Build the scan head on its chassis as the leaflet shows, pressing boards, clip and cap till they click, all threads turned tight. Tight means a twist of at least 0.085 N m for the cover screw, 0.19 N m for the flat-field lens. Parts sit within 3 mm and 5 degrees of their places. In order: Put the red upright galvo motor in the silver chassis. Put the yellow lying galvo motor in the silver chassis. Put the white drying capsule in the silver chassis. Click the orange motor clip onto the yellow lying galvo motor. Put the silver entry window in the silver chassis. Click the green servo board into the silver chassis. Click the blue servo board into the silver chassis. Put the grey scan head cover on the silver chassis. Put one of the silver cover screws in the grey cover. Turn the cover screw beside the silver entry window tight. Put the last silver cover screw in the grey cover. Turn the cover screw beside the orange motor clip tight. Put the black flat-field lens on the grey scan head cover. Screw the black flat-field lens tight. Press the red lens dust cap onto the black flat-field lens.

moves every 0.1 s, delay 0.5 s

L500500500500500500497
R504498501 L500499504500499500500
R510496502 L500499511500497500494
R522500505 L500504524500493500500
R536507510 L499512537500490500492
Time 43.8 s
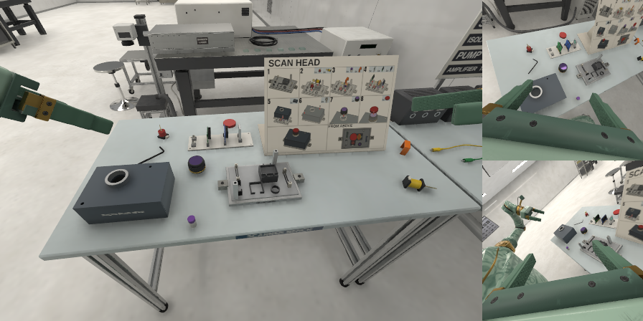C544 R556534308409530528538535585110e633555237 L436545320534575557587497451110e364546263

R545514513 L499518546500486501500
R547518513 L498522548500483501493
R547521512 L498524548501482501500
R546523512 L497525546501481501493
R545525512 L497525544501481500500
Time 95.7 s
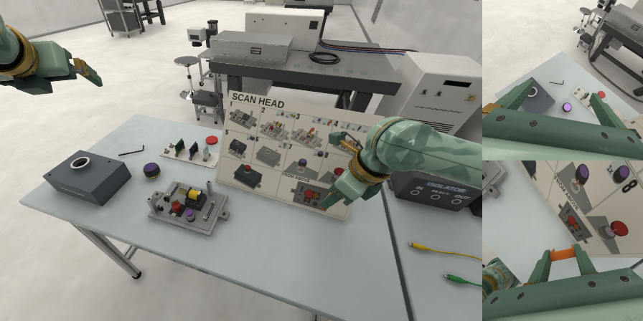C544 R546606326482597518568500573044e616554277 L403548359478565573596500528110e370549275

R445498509501491500500e454498524
R445499509501491500500e452498521
R446500509501491501500
R446501509501492501500
R446502509501492501500
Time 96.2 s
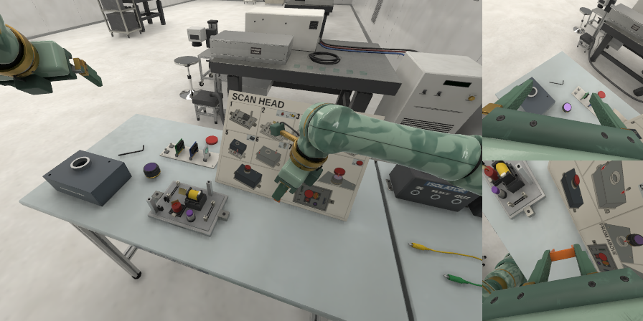C544 R516604331479597514555500584044e594555294 L403548359478565573596500528110e370549275

R447503508501493501500
R450505508501494501500
R456506508501495501500
R466507506501496501500
R476507505501497500500
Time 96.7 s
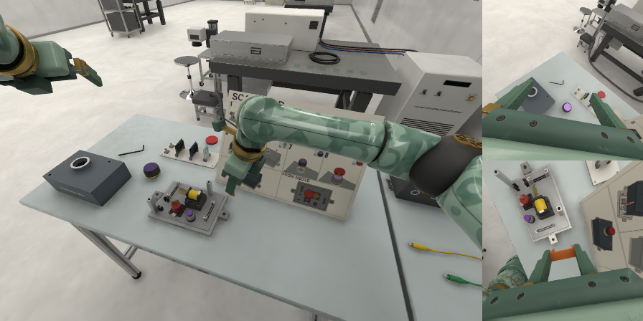C544 R487604336477597510541500591044e566555303 L403548359478565573596500528110e370549275

R485507503501498500500
R493506502
R498504501
hold
hold
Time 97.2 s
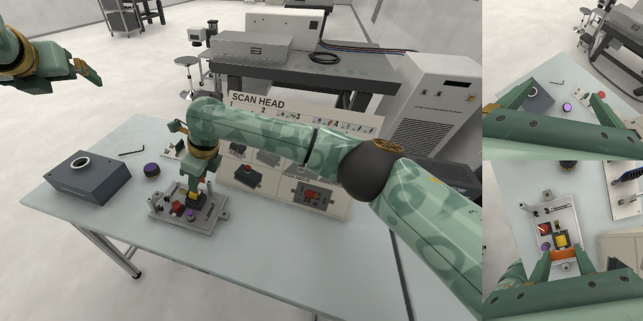C544 R465608340476597508532500595044e542557301 L404548359478565573596500528110e370549275

hold
R500500500
hold
hold
hold
R500505498
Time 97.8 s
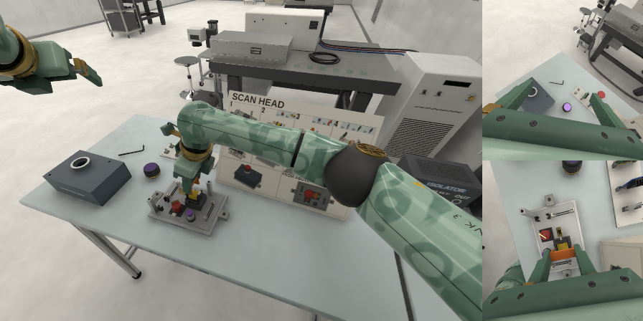C544 R463610340476597508531500595044e540558301 L403548359479565573596500528110e370549275

R500512497501499500500
R500516497
R500516498
R500512499
R499509499
R500506500
R500505500
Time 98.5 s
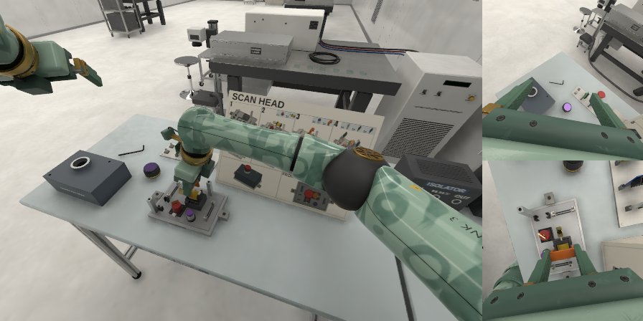C544 R463614339476597509531499595044e540561300 L403548359479565573596500528110e370549275

hold
hold
R500501500
R500498500499500501500
R500496500
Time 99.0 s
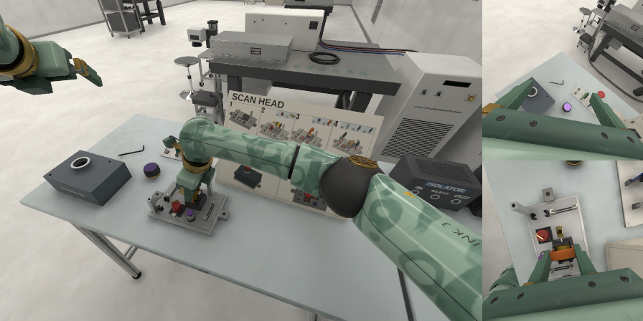C544 R462618340476597510531498595044e539563300 L403548359479564573596500528110e370549275

R501495499
R501496499
hold
R500499500
hold
hold
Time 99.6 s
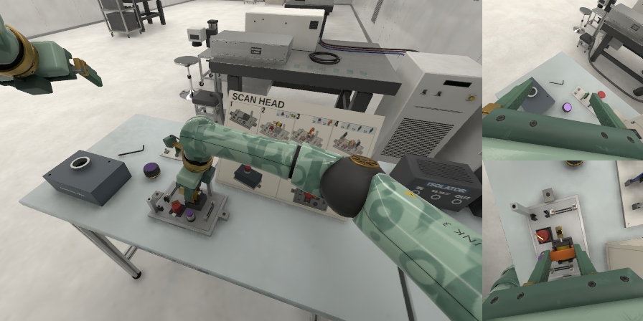C544 R462617339475596508531500595044e540563300 L403548359479565573596500528110e370549274

R500501500
R500504500
R500505499
R500504499
hold
hold
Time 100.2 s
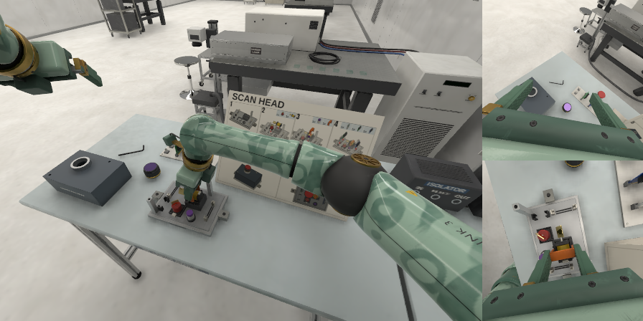C544 R463616340475596509531499595044e540562300 L403548359479565573596500528110e370549275

hold
R500501500
R500503500
R500504499
R500505499
R500506499
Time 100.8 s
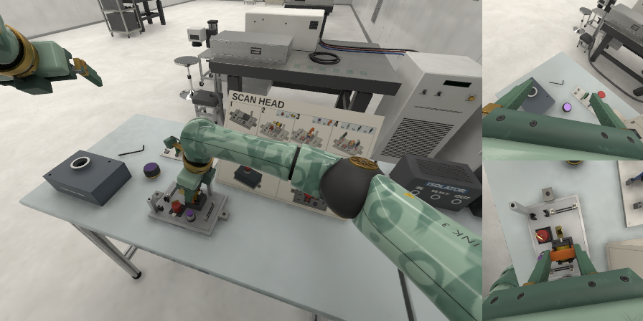C544 R463618339475597509531499595044e539563299 L403548359479565573596500528110e370549275

R500508499500501500500
R500510499
R500510499
hold
R500511499
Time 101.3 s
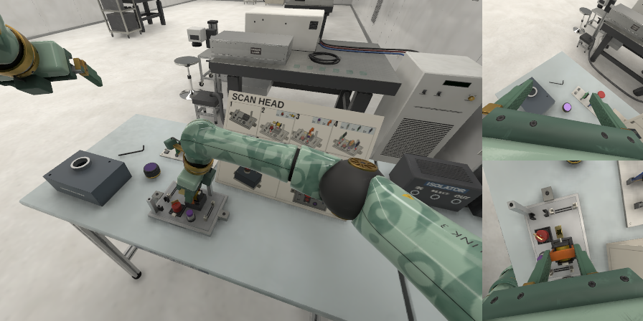C544 R462619340475596509531499595044e539564299 L403548359479564573596500528110e370549275

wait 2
R500508499
R500506499
R500503499
R500500499e500496501
R500498499
R500497499
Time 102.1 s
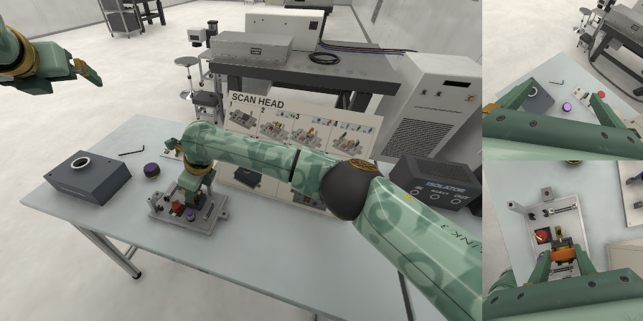C544 R462619340475596510531499595044e540564300 L403548359479565573596500528110e370549275

hold
hold
R500497499500500500510
hold
R500497499
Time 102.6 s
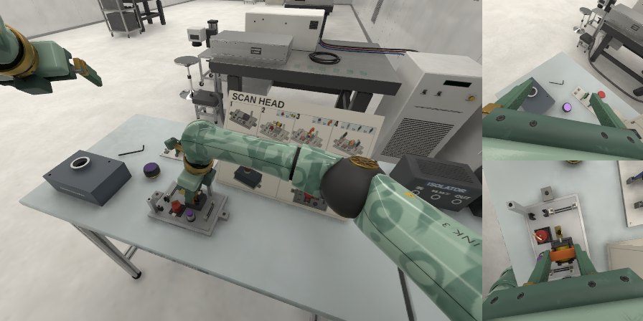C544 R463619339475596509531499595044e540563299 L403548359479565573596500528110e370549274

hold
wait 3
R500492500
R501482500500501500504
R506471499500503501500
R514465498501505502508
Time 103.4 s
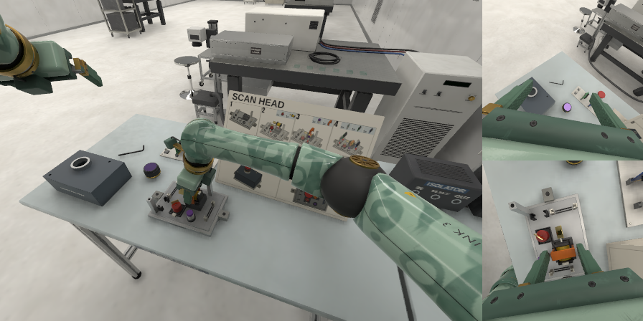C544 R463619339475596509531499595054e540563300 L404548359479565573596500528110e370549275

R528465496501508503500
R540470494501510503506
R548476494501512503500
R551481493501513504506
R553485493502513504500
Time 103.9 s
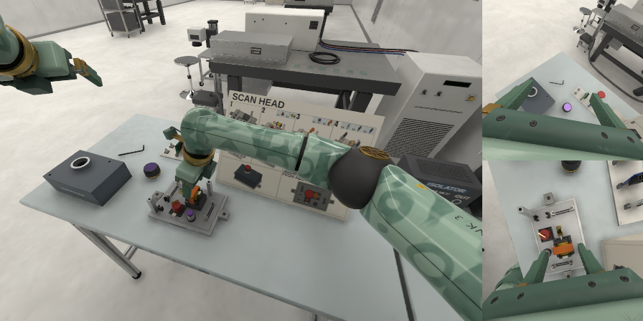C544 R465608339474596511535499594063e545558302 L404548359479565573596500528110e370549275

R554488493502513504506e556490488
R554490492502514504500e555492483
R555492493502515504506
R555493493502515503500
R555493493503516503506
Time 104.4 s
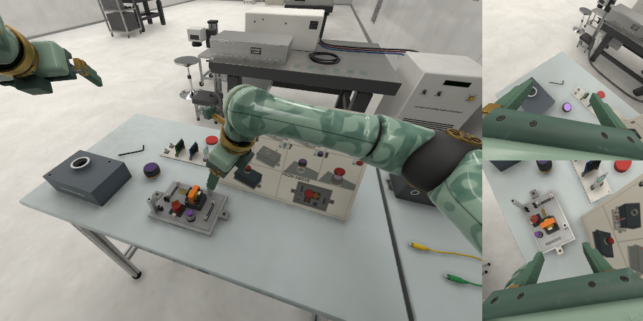C544 R490595336470593521555498584075e575553302 L403548359479565573596500528110e370549274

R555494493504516503500
R556496493504516503506
R557496493504516503500
R557496493505517503506
R557497493505517502500
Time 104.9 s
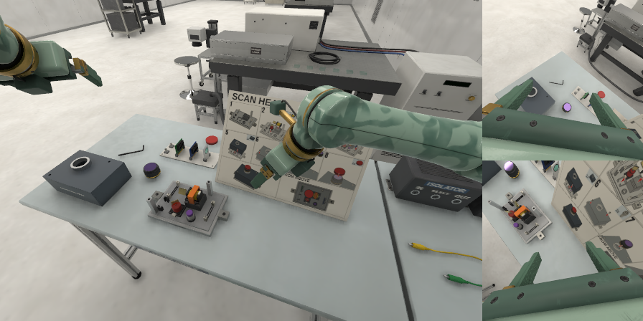C544 R519590332471589534575499566093e603550289 L403548359479565573596500528110e370549274

R557497493505517502505
R557497493505516502500
R557498493505516501500
R557498492505516500500
R557498492506516500500
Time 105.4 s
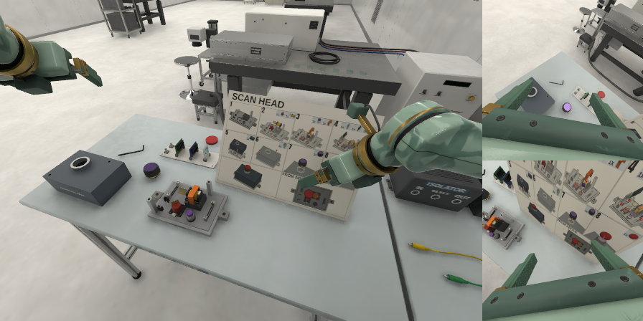C544 R549588329479584550592499540105e624549266 L403548359479565573596500528110e370549275

R557499492506516500500
R557499492505516500500
R557499492505515500500
R557499492505514499500
R557500491505514499500
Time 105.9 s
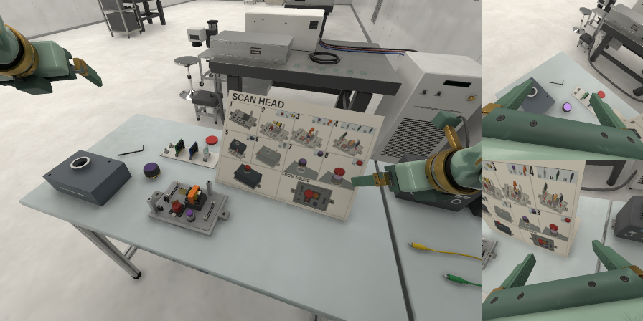C544 R580587325493577563599500511110e634546239 L403548359479565573596500528110e370549275

R557500491505514499500e497494471
R556501491504513498500
R555501491504511498500
R549503491504510499500
R542503493503509499500
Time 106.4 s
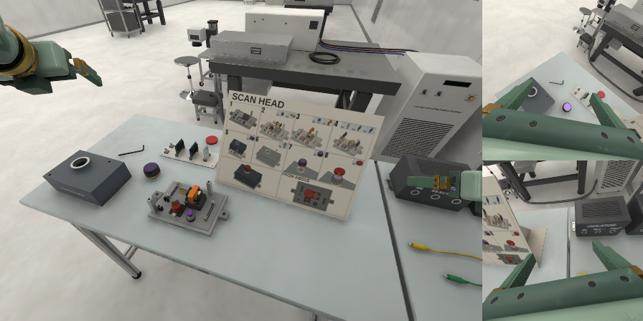C544 R610587321512571570599500483110e635540218 L403548359479565573596500528110e370549275

R532503494502506499500
R524503495501504499500
R514503497501503499500
R506503499
R502501500
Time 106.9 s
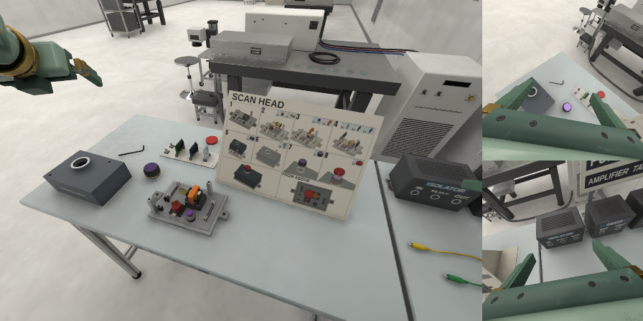C544 R638588317527566570593500464110e633538208 L403548359479565573596500528110e370549275

R501500500
hold
hold
L505500502500501500496
L512502505499502500485
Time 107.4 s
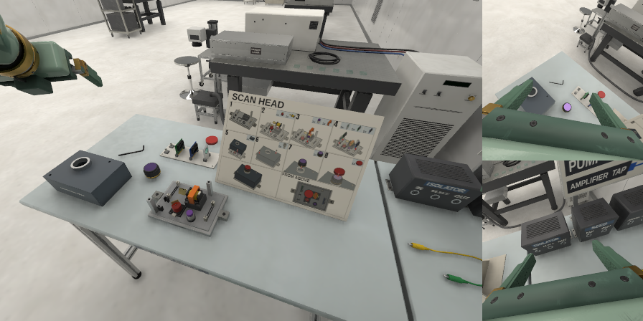C544 R645590315531564570592500460110e633537207 L403548359479565573596500528110e370549275

L523510510498504499500
L533519515496506499488
L538527517495508499500
L539530517495509499488
L539532517495510499500
L539532517495511499487
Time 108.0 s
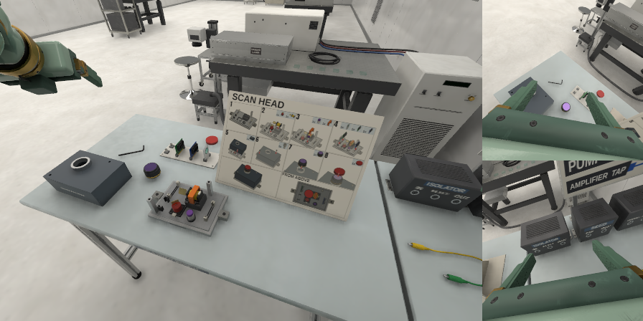C544 R645590316531564570592500460110e633537207 L407549360480565573597500526095e372550279

L538534516494512499500
L537535516494512500491
L536535516494511500500
L535536516494511500500
L534537516494512500500
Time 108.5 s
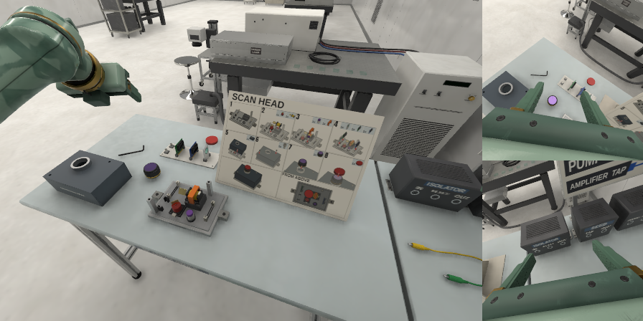C544 R645590316531564570591500460110e633537207 L428565370493572569599500510059e384558290

L532539516495511500500
L529539516495510501500
L526539515495510501500
L520537512496508501500
L514532510498506501500
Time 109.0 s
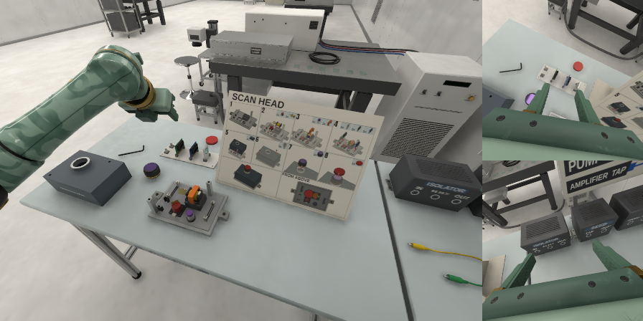C544 R645590315531564570591500460110e633537207 L447584379506580559599500489049e397566298

L508524507499504500500
L504518505499503500500
L501511503
L501506502
hold
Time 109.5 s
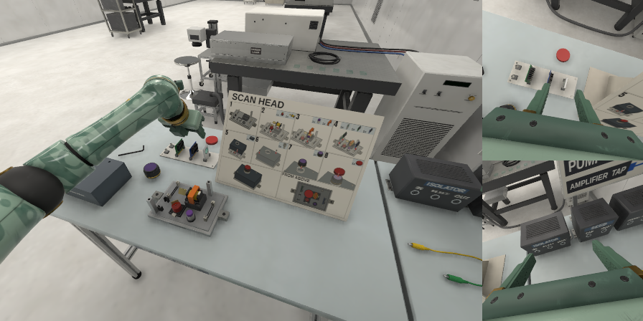C544 R645590315531564570591500460110e633537207 L461605386514586549596500472049e411572302

L499501500
hold
hold
hold
L501505501500500500494
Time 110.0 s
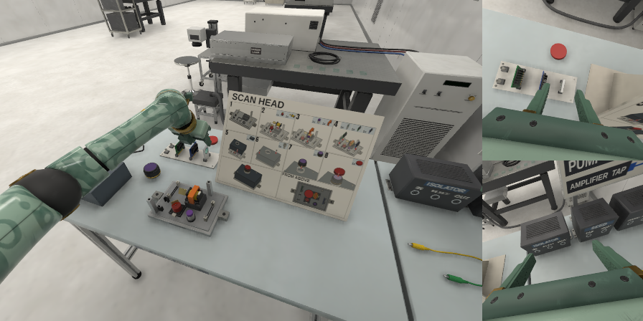C544 R645590315531564570592500460110e633537207 L463612389516587547595500468049e414573303

L502511503500500500485
L503517506
L503519508
L503518507
L502514505
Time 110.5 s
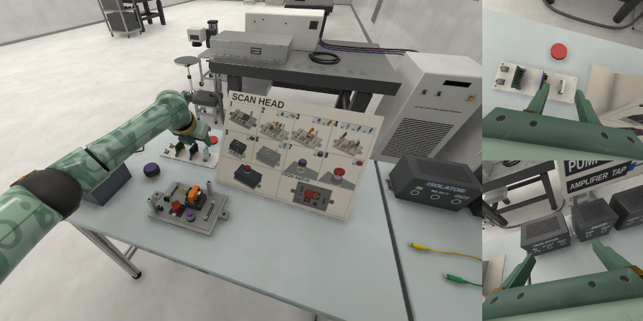C544 R645590316531564570592500460110e633537207 L463613389516587548595500469043e414574303

L501508503
L501504501
L500502500
hold
hold
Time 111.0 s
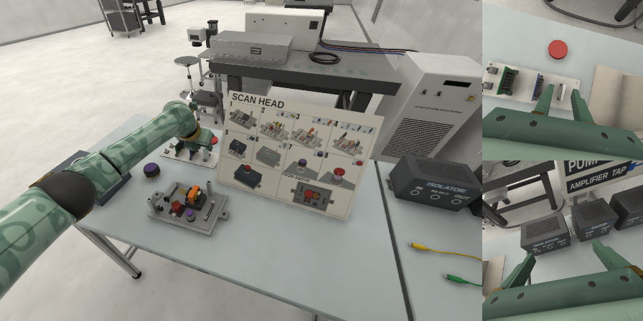C544 R645590315531564570592500460110e633537207 L465623393516587547595500469034e420576303

hold
hold
L500499500500500500466
hold
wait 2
L499496500
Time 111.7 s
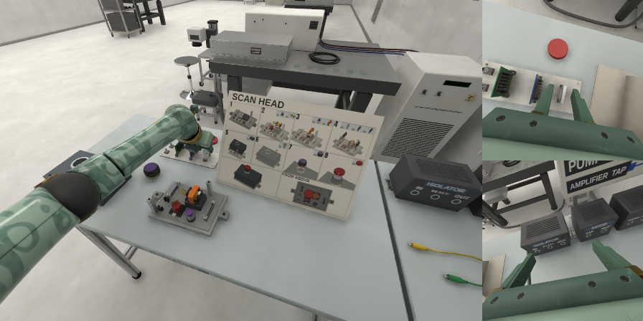C544 R645590316531564570592500460110e633537207 L465624393516587548595500469034e421576303

L499489500
L498478497
L497467493
L493463484
L488465472
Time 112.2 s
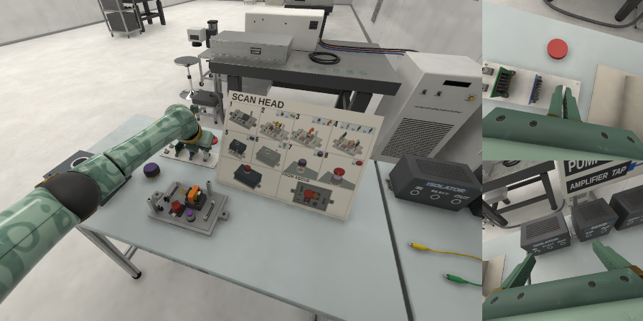C544 R645590315531564570592500460110e633537207 L465623393516587547595500469005e421576303

L482470461
L479478454
L478485451
L478490450
L477494449498500500500
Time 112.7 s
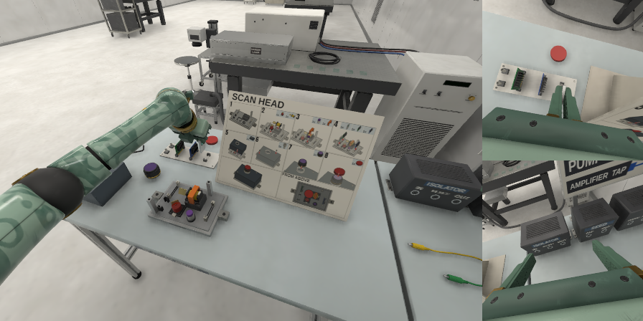C544 R645590315531564570592500460110e633537207 L462607386515586548595501469005e411572302

L477497449
L479499452
L481502457
L485504465
L489506474
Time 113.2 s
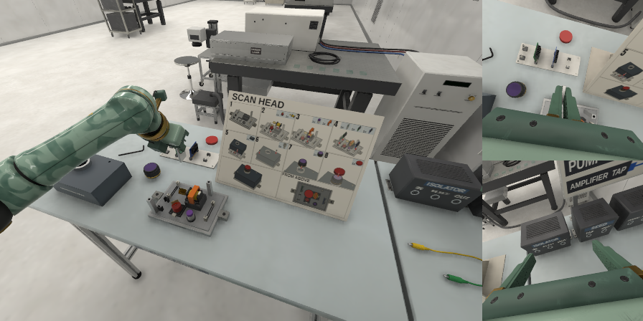C544 R645590316531564570592500460110e633537207 L450599361515586549595500469005e388571289

L493506483
L496505491
L498504497
L500502499
L500501499
